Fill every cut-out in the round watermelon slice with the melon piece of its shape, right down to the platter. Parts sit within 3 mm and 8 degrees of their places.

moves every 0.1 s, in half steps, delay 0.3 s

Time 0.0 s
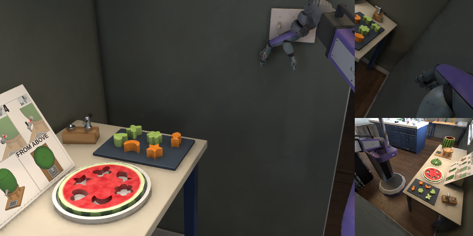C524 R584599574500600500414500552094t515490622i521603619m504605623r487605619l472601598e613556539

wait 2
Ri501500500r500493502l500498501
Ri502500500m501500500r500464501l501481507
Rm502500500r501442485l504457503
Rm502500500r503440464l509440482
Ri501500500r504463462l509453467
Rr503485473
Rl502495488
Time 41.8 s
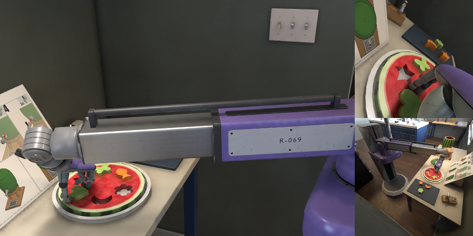C524 R427650462498600500544501590062t515509622i524585623m506586622r491529572l482531563e444598435

R519452530500486500500t500509499i500498500m500493500r500499496l501500497
R533456551500474500500t500499500i500499500m500498500r500501500l500501502
R544470573500464500500t500497500i500502500m500499500r500501501
R554484590500458500500t500501500i500501500m500498500r500500499l500500502
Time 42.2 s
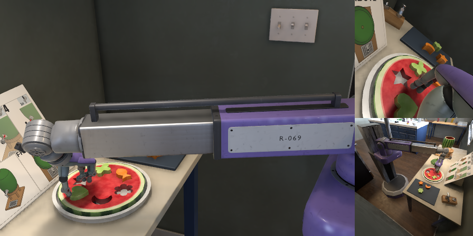C524 R428643465498600499540501592054t515515622i523585623m506584623r491531577l483532568e447592438

R556494592500456500500t500497500i500499500m500501500r500500501l500500502
R556498592502454500500t500501500i500499500m500499500r500499499l500500501
R556498592502454500500t500497500m500501500r500500501
R556498592502454500500t500498500i500499500
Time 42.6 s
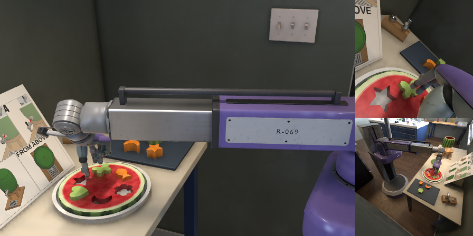C524 R437639478499600499517502599055t515515622i524585623m506583623r491531577l482532569e459589447

R555498594502454500500
R557500594502454500500r500500499
R557498594502454500500
R556498592501456502500
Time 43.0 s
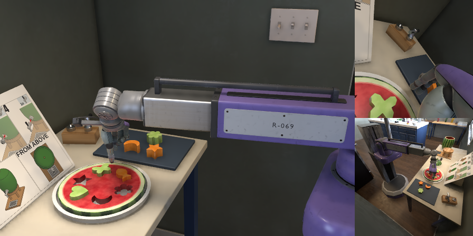C524 R449639500500600499480501598057t515512622i524584623m506584623r491531579l482532570e483589467

R556498592500456502500
R556500592500454500500
R557498594502454500500
R554502590502456500500
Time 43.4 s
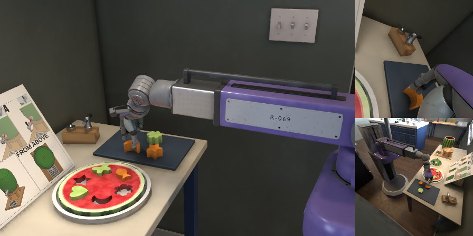C524 R460639518500600499450501586058t515511622i524583623m506584623r491531578l482532570e500589486

R553506587502458500500
R542512570502466500500
R528516544500480500500
R514514520500490500500
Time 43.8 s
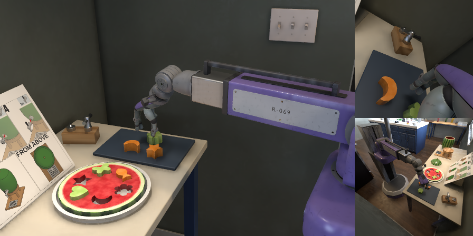C524 R471640537500600500425501566058t515511622i524583623m506584623r491531578l482532570e514590506

hold
hold
hold
hold
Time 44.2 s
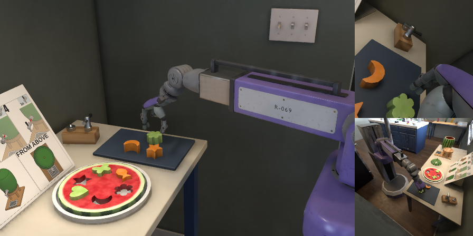C524 R474643543500600500419500558058t515511622i524583623m506584623r491531578l482532570e518592513

hold
R500500498
hold
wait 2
R500508500
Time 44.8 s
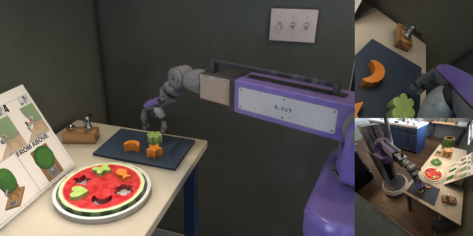C524 R474643543500600500419500559058t515511622i524583623m506584623r491531578l482532570e518592513

R500516498
R502522499
R502522499t500501500i500502500m500499500
R502516500t500500501i500501500m500499500
R500508500t500504500m500497500r500500498l501500500
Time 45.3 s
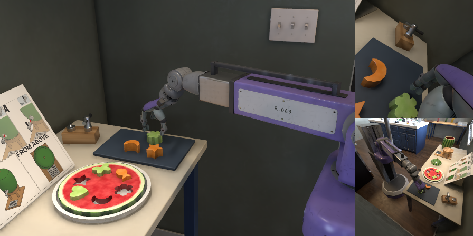C524 R474646542500600500419500559058t515511622i524583623m506584623r491531578l482532570e517595513

R502504500t500501500i500502500m500499500r500500499l500501501
Ri500499500
Rm500501500
Rt500501500m500499500
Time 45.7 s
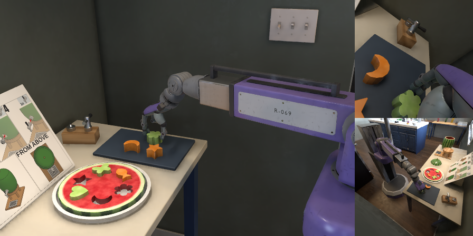C524 R474649542500600500419500559055t515514622i524585623m506582623r491532578l482532570e517597513

Rt500504500i500499500m500495500
Ri500499500
Rm500495500
Rm500495500
Rt500501500i500499500m500495500
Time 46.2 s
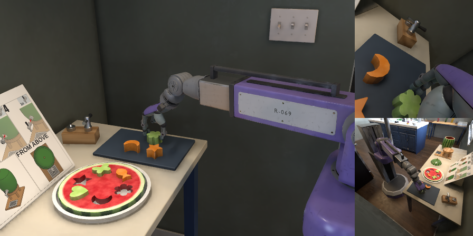C524 R474649542500600500419500559050t515516622i524583623m506578623r491532578l482533570e518597513

Rt500497500m500501500
Rm500501500
hold
hold
Rt500501500i500504500m500499500
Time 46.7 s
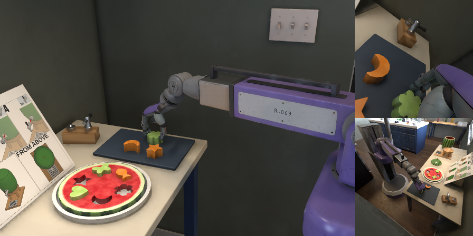C524 R474649542500600500419500559050t515515622i523582623m506576623r491532578l482533570e518597513

Rt500506499i500501500m500496499r500499498l501500499
Rt500502500i500502500m500498500r500499500l501500500
Rt500499500i500499500
Rt500499500
Rl500500501
hold
